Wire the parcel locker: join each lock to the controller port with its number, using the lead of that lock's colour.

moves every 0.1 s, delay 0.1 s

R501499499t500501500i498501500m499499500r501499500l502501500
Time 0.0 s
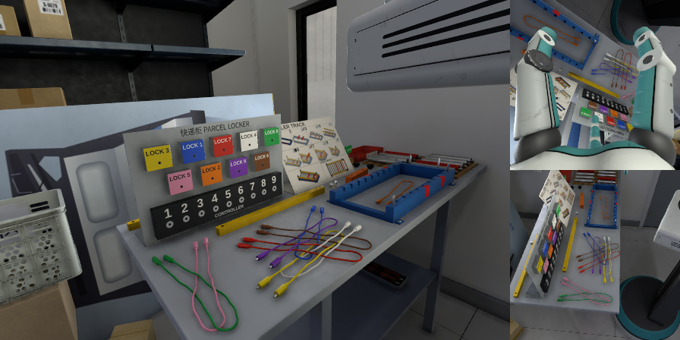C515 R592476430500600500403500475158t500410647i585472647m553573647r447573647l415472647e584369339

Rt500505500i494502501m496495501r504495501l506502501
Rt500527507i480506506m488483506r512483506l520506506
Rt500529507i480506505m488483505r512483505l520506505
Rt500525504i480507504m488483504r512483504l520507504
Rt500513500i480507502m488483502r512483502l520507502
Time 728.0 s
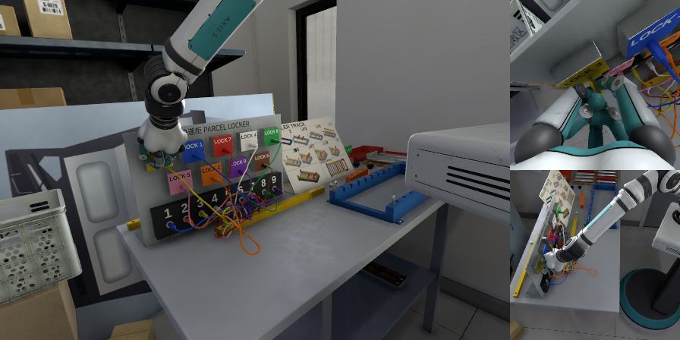C515 R434538412465575556552565445026t500517620i512501645m485479574r513485596l489502645e539437348

hold
hold
hold
R501499502
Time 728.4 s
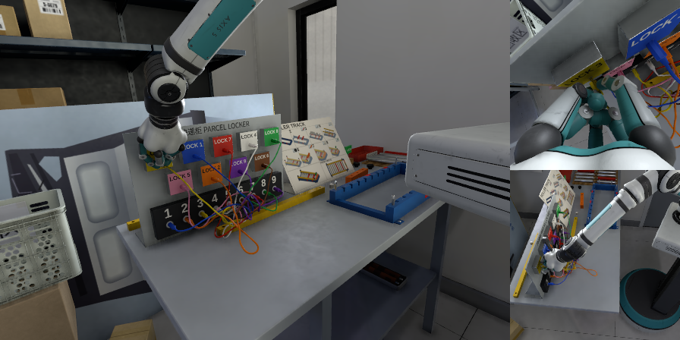C515 R434538412465575556552565445026t500517620i512502645m485479574r513485596l489502645e539437348

R501499504
R501498503
R500497502
R498498500
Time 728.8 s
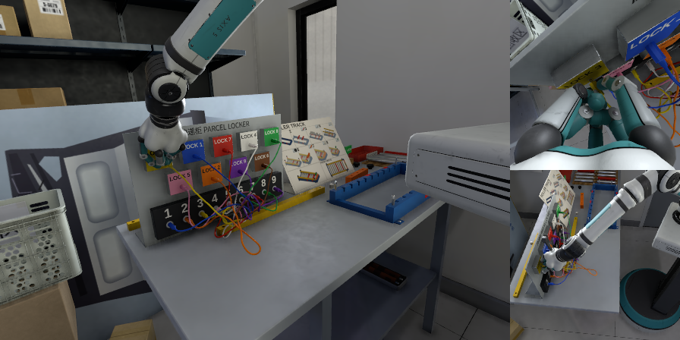C515 R434537412465575556552565445026t500517620i512502645m485479574r513485596l489503644e539437348

R496499498
hold
R498500500
R499498503
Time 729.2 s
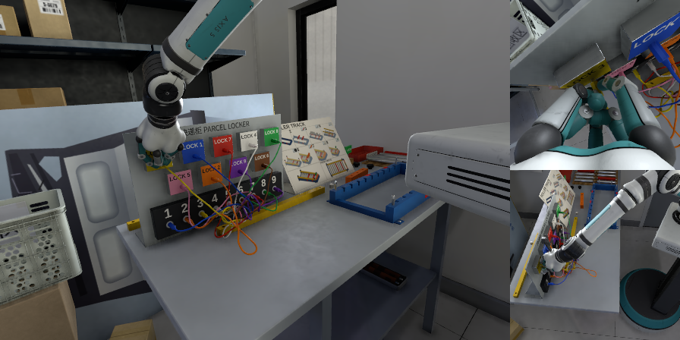C515 R433538412466575556552565445026t500517619i512503645m485479574r513485596l489503644e538438348

R500496504
R500498504
R500501503
R500501502
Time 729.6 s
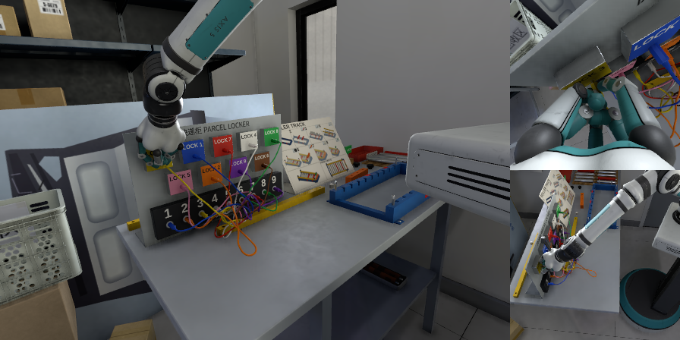C515 R433537413465575556552565445026t500517621i512504644m485479574r513485596l489504644e538438349

hold
R500498502
R500497502
hold
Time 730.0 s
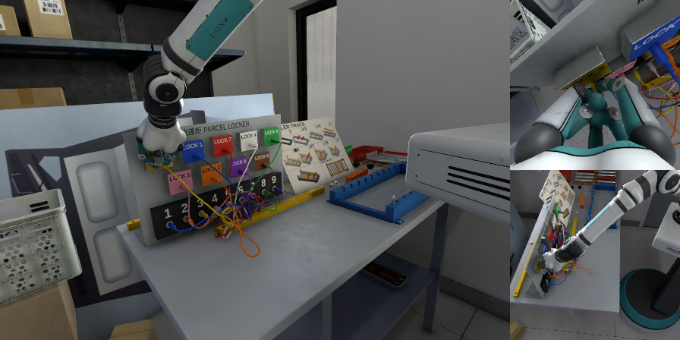C515 R433537413465575556552565445026t500517619i512504644m485479574r513485596l489504644e538438349

hold
hold
hold
R500497502
R499496503
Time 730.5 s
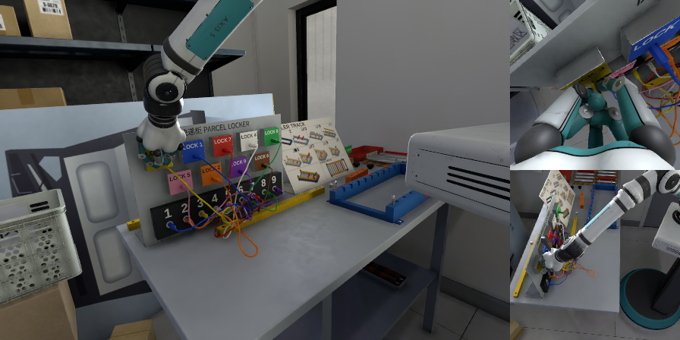C515 R433537413465575556552565445026t500517619i512504644m485479574r513485596l489504644e538438349

hold
R500498502
R500501502
R500503502
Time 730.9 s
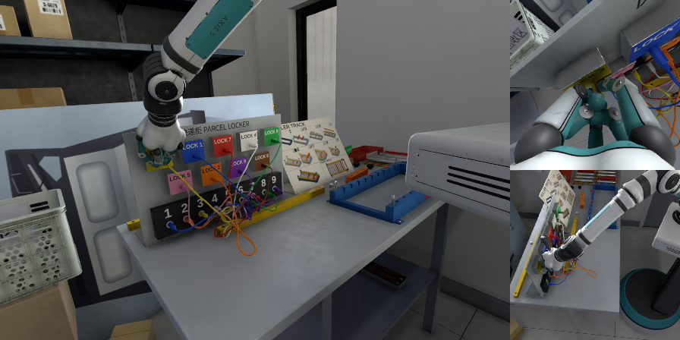C515 R433537413465575556552565445026t500517620i512505644m485479574r513485596l489505644e538438349

R500502502
hold
R500499502
R500498502
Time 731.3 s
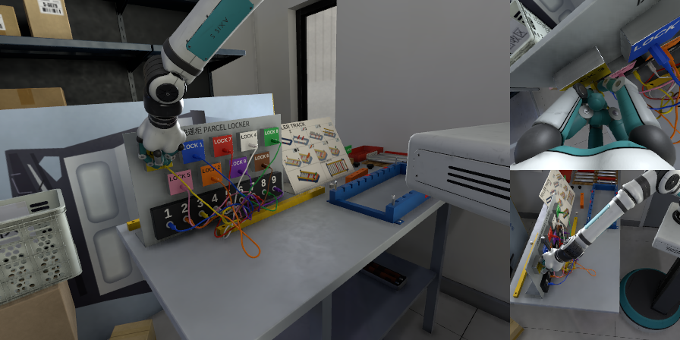C515 R433538413465575556552565445026t500517619i512504644m485479574r513485596l489505644e538438349

hold
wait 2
Rt500511481i495497496l504498497
Rt500512479i508497500l492497500
hold
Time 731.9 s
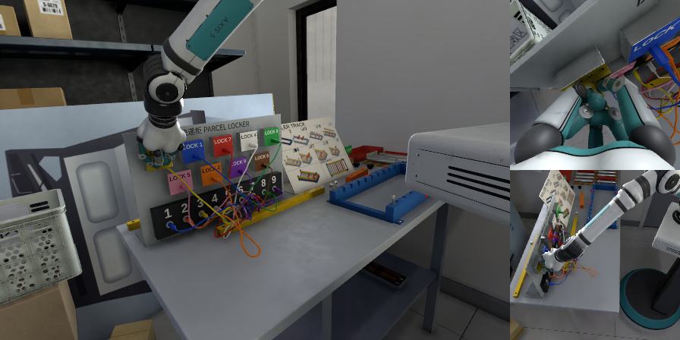C515 R433537413465575556552565445026t500516621i512505644m485479574r513485596l488505644e538438349

R500498500t500511483i508498500l492497500
Ri505496501l495496501
Ri500495502l500495502
Ri497495503l503495503
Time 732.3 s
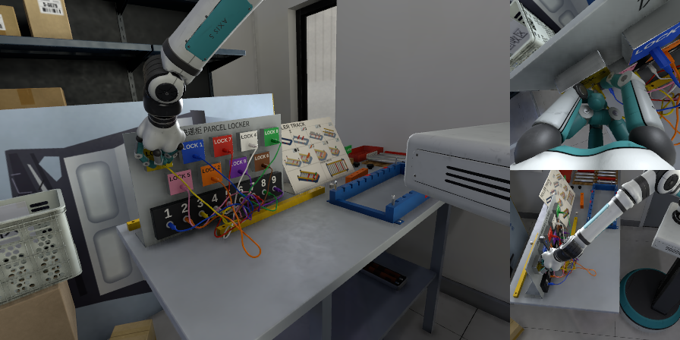C515 R432537414465575556552565445026t500517621i520500644m485479574r513485597l480500644e538438349

Rt500511481i496497502l504497502
Rt500511479i493495501l506496501
R501499500i492493501l508494501
Rt500511483i492491501l508492501
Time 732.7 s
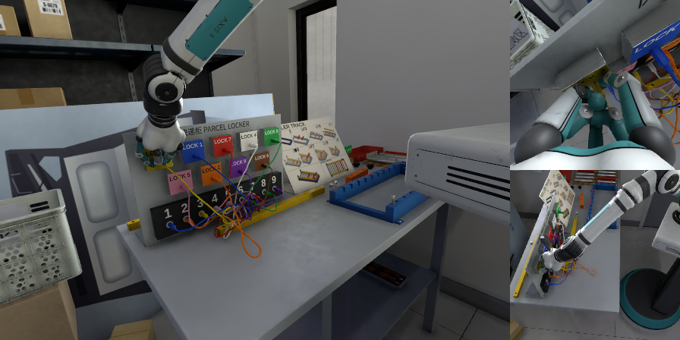C515 R433537413465575556552565445026t500517620i515498646m485479574r513485596l485497646e538438349

Ri496490500l505492500
Ri499490499l500492500
Ri505490500l495492500
R501499500
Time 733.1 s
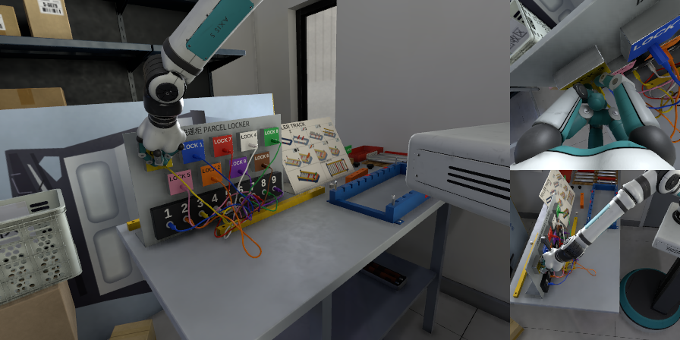C515 R433538413466575556552565445026t500517622i513495646m485479574r513485597l488495646e538438349

R505500496
R508501492501500501500t500511480i504504501l496504501
R510503490t500511483i504511501l497509501
R511503488501500500500i501509500l499506500
